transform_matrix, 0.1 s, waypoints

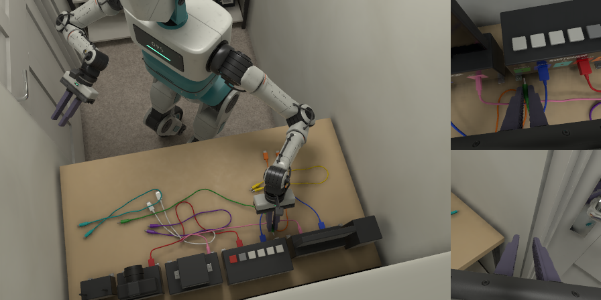R 488 -202 949, 86 -7 -50, -8 -100 0, 28. L 328 626 867, 28 31 -91, 75 -67 0, 10. Base. Camera 688 590 2255, -33 -18 -93, -59 81 5
right matrix: 0.503 -0.084 0.860 0.488 -0.042 -0.996 -0.073 -0.202 0.864 0.001 -0.504 0.949; gripper: 0.028
left matrix: 0.606 0.745 0.280 0.328 0.677 -0.667 0.311 0.626 0.418 0.001 -0.909 0.867; gripper: 0.010
base: 0.000 0.000 0.000

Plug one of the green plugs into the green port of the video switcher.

right matrix: 0.515 -0.087 0.853 0.488 -0.047 -0.996 -0.073 -0.203 0.856 -0.003 -0.517 0.949
left matrix: 0.606 0.745 0.280 0.333 0.677 -0.667 0.310 0.632 0.418 0.002 -0.909 0.868; gripper: 0.000
base: 0.000 0.000 0.001
